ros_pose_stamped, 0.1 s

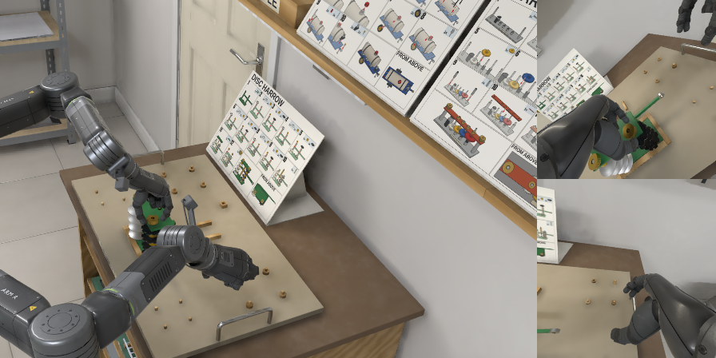R 563 -304 162, 14 40 -91, 94 -34 0, 69, tips 15 5 124, 24 89 125, 6 89 125, -10 41 66, -21 39 60. L 485 -54 156, 0 -1 -100, -99 12 0, 19, tips 16 -23 124, 15 -70 125, 6 -44 70, -10 -41 60, -21 -39 55. Base. Camera 64 -1255 1157, 43 71 -56, 88 -46 9
right_pose: {position: {x: 0.5629, y: -0.3039, z: 0.1621}, orientation: {x: -0.800, y: -0.559, z: -0.175, w: 0.125}}
right_gripper: {position: 0.0690}
right_thumb: {thumb_x: 0.0151, thumb_y: 0.0047, thumb_z: 0.1245}
right_index: {index_x: 0.0238, index_y: 0.0887, index_z: 0.1254}
right_middle: {middle_x: 0.0063, middle_y: 0.0887, middle_z: 0.1250}
right_ring: {ring_x: -0.0097, ring_y: 0.0405, ring_z: 0.0658}
right_little: {little_x: -0.0215, little_y: 0.0386, little_z: 0.0599}
left_pose: {position: {x: 0.4850, y: -0.0542, z: 0.1559}, orientation: {x: 0.663, y: -0.748, z: 0.003, w: 0.005}}
left_gripper: {position: 0.0192}
left_thumb: {thumb_x: 0.0158, thumb_y: -0.0232, thumb_z: 0.1244}
left_index: {index_x: 0.0153, index_y: -0.0704, index_z: 0.1249}
left_middle: {middle_x: 0.0062, middle_y: -0.0444, middle_z: 0.0697}
left_ring: {ring_x: -0.0097, ring_y: -0.0412, ring_z: 0.0601}
left_little: {little_x: -0.0214, little_y: -0.0395, little_z: 0.0549}
base: {forward: 0.0000, left: 0.0000, turn_left: 0.000}

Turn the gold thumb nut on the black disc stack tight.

right_pose: {position: {x: 0.5629, y: -0.3041, z: 0.1618}, orientation: {x: -0.800, y: -0.559, z: -0.175, w: 0.125}}
right_gripper: {position: 0.0695}
right_thumb: {thumb_x: 0.0153, thumb_y: 0.0044, thumb_z: 0.1244}
right_middle: {middle_x: 0.0064, middle_y: 0.0885, middle_z: 0.1251}
right_ring: {ring_x: -0.0097, ring_y: 0.0405, ring_z: 0.0657}
right_little: {little_x: -0.0214, little_y: 0.0390, little_z: 0.0593}
left_pose: {position: {x: 0.4847, y: -0.0553, z: 0.1557}, orientation: {x: 0.825, y: -0.566, z: -0.002, w: 0.000}}
left_gripper: {position: 0.0157}
left_thumb: {thumb_x: 0.0148, thumb_y: -0.0272, thumb_z: 0.1244}
left_index: {index_x: 0.0153, index_y: -0.0684, index_z: 0.1249}
left_middle: {middle_x: 0.0062, middle_y: -0.0434, middle_z: 0.0747}
left_ring: {ring_x: -0.0097, ring_y: -0.0402, ring_z: 0.0661}
left_little: {little_x: -0.0214, little_y: -0.0395, little_z: 0.0599}
base: {forward: -0.0001, left: 0.0000, turn_left: 0.000}
